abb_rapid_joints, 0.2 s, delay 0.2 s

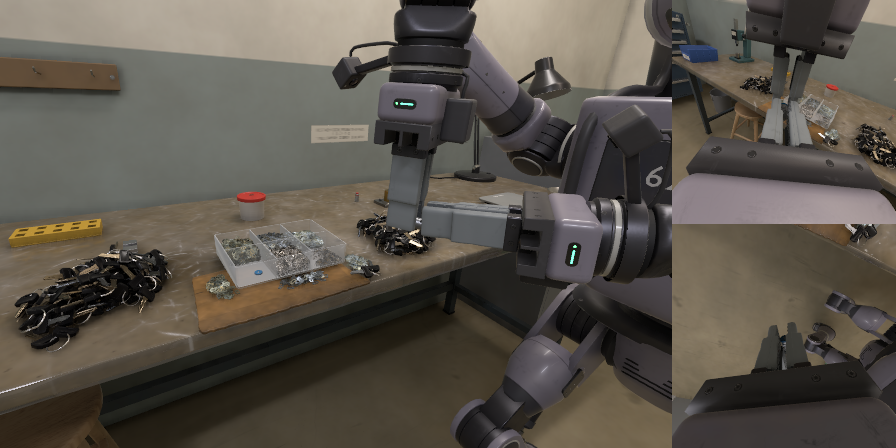R joints 130 20 -118 79 -53 88 108, 481 -138 193, 1 -3 -100, -86 -50 1, 13. L joints 65 20 -68 113 -158 36 47, 464 -110 193, 53 -85 -8, -85 -53 0, 11. Torso joints 199. Camera 713 107 303, -48 -80 -35, -86 51 3
T_ROB_R: MoveAbsJ [129.6,20.0,-118.1,79.0,-53.3,87.9,108.3], vmax, fine, tool0;
T_ROB_R: g_MoveTo 12.7;
T_ROB_L: MoveAbsJ [65.5,20.2,-68.2,112.8,-157.8,36.0,46.5], vmax, fine, tool0;
T_ROB_L: g_MoveTo 10.7;
Set_torso [199.2];

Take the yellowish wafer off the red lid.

T_ROB_R: MoveAbsJ [129.7,20.0,-118.1,78.6,-53.3,88.1,108.0], vmax, fine, tool0;
T_ROB_R: g_MoveTo 29.7;
T_ROB_L: MoveAbsJ [65.5,20.2,-68.2,112.8,-157.7,35.9,46.5], vmax, fine, tool0;
T_ROB_L: g_MoveTo 0.0;
